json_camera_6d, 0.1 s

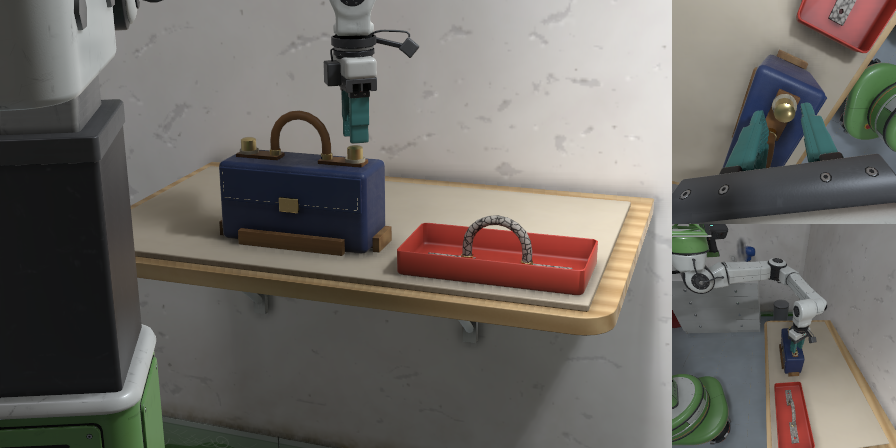R 31 -146 1657, 3 95 32, 22 31 -93, 38. Base. Camera 595, -3 -95 -32
{"arm": {"position": [0.031, -0.146, 1.657], "rotation": [0.976, -0.094, 0.195, 0.215, 0.309, -0.926], "gripper": 0.038}, "base": [0.000, 0.000, 0.000]}

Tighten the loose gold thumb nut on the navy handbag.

{"arm": {"position": [0.037, -0.180, 1.634], "rotation": [0.976, -0.095, 0.197, 0.217, 0.308, -0.926], "gripper": 0.078}, "base": [0.000, 0.000, 0.000]}
